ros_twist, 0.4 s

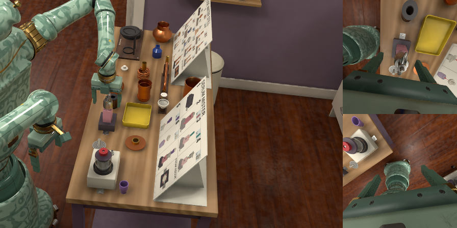R 401 -129 1000, 0 0 -100, 0 -100 0, 110. L 379 303 884, 1 2 -100, 96 26 1, 86. Base. Camera 1005 -924 2066, -21 72 -66, 92 37 11

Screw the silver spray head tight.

right_twist: {linear: {x: 0.000, y: 0.000, z: 0.000}, angular: {x: 0.00, y: 0.00, z: 0.00}}
right_gripper: {position: 0.110}
left_twist: {linear: {x: 0.000, y: -0.002, z: 0.000}, angular: {x: 0.01, y: 0.00, z: 2.24}}
left_gripper: {position: 0.086}
cmd_vel: {linear: {x: 0.000, y: 0.000}, angular: {z: 0.000}}
